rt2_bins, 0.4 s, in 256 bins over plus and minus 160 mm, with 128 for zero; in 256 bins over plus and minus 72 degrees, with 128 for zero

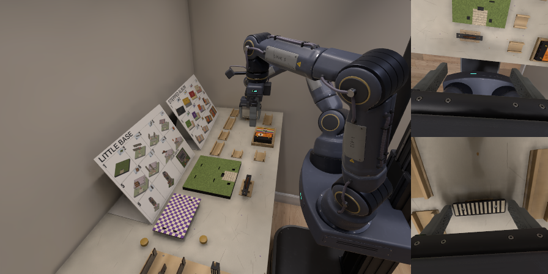R 456 -493 26, 0 0 -100, -100 3 0, 98. L 376 42 311, 0 0 -100, 0 -100 0, 110. Camera 311 746 667, 29 -80 -53, -95 -30 -7

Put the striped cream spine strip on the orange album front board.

0 129 128 131 128 128 128 50 128 128 128 128 128 128 0
